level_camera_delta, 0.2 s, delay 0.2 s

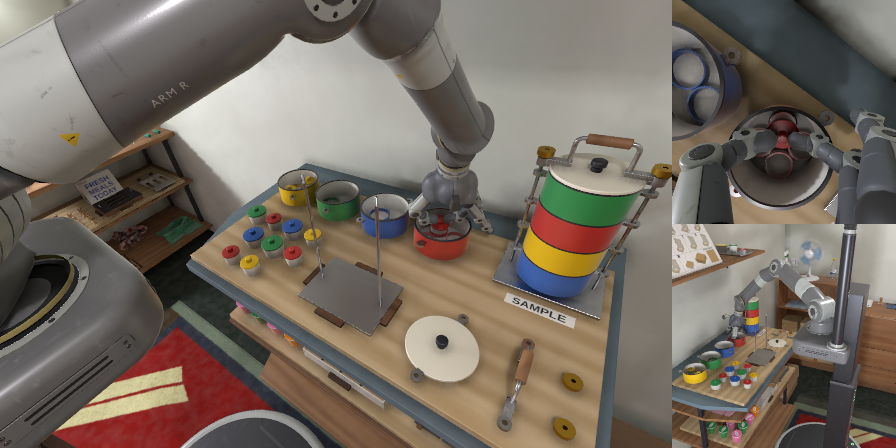R 205 510 620, 3 97 26, 100 -1 -6, 12, tips 0 -21 157, 30 95 176, 0 15 159, -30 106 171. Base. Camera 582, -7 62 78, 99 11 0

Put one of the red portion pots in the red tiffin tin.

R499493501500500500506t500497500i500501500m500503501r500500500 B500500500
